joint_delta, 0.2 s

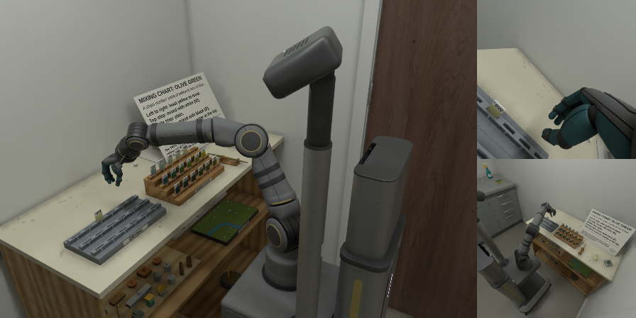R joints 26 26 55 79 -47 49 39, 598 116 929, 12 0 -99, 99 -1 12, 16, tips 13 25 104, 18 54 105, 4 54 105. Torso joints 348. Base. Camera -280 794 1535, 47 -75 -46, -86 -51 -3

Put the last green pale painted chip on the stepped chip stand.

R391542472466429528581501t500499500i500501500m500500500
